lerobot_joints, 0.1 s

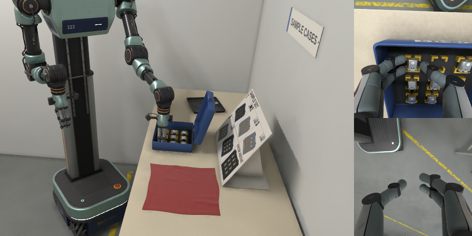R joints -9 0 120 0 -111 0, 354 -236 127, 0 0 -100, 100 1 0, 23, tips 0 -21 145, 12 20 147, -12 20 147. L joints 34 -9 44 -7 -79 -35, 578 153 29, 0 0 -100, -75 66 0, 26, tips 0 22 145, 12 -21 146, -12 -20 146. Torso joints 848. Base. Camera 1625 -607 845, -69 55 -47, 60 80 5
{"right_j1.pos": -9.4, "right_j2.pos": -0.3, "right_j3.pos": 120.4, "right_j4.pos": -0.2, "right_j5.pos": -111.1, "right_j6.pos": -0.5, "right_grip.pos": 18, "right_thumb_x.pos": 0.0, "right_thumb_y.pos": -20.6, "right_thumb_z.pos": 145.5, "right_index_x.pos": 11.5, "right_index_y.pos": 19.6, "right_index_z.pos": 146.6, "right_middle_x.pos": -11.5, "right_middle_y.pos": 19.6, "right_middle_z.pos": 146.6, "left_j1.pos": 34.4, "left_j2.pos": -8.6, "left_j3.pos": 44.4, "left_j4.pos": -7.4, "left_j5.pos": -79.0, "left_j6.pos": -35.2, "left_grip.pos": 20, "left_thumb_x.pos": 0.0, "left_thumb_y.pos": 21.9, "left_thumb_z.pos": 145.4, "left_index_x.pos": 11.5, "left_index_y.pos": -21.1, "left_index_z.pos": 146.5, "left_middle_x.pos": -11.5, "left_middle_y.pos": -20.4, "left_middle_z.pos": 146.3, "t1.pos": 848.2, "forward.pos": 0.0, "left.pos": 0.0, "turn_left.pos": 0.0}

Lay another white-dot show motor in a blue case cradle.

{"right_j1.pos": -9.3, "right_j2.pos": -0.2, "right_j3.pos": 120.4, "right_j4.pos": -0.1, "right_j5.pos": -111.1, "right_j6.pos": -0.4, "right_grip.pos": 18, "right_thumb_x.pos": 0.0, "right_thumb_y.pos": -20.9, "right_thumb_z.pos": 145.6, "right_index_x.pos": 11.5, "right_index_y.pos": 19.5, "right_index_z.pos": 146.8, "right_middle_x.pos": -11.5, "right_middle_y.pos": 19.5, "right_middle_z.pos": 146.8, "left_j1.pos": 34.3, "left_j2.pos": -8.7, "left_j3.pos": 45.5, "left_j4.pos": -7.4, "left_j5.pos": -80.0, "left_j6.pos": -35.3, "left_grip.pos": 22, "left_thumb_x.pos": 0.0, "left_thumb_y.pos": 21.5, "left_thumb_z.pos": 145.4, "left_index_x.pos": 11.5, "left_index_y.pos": -22.4, "left_index_z.pos": 146.5, "left_middle_x.pos": -11.5, "left_middle_y.pos": -23.2, "left_middle_z.pos": 146.4, "t1.pos": 848.2, "forward.pos": -0.1, "left.pos": -0.1, "turn_left.pos": 0.0}
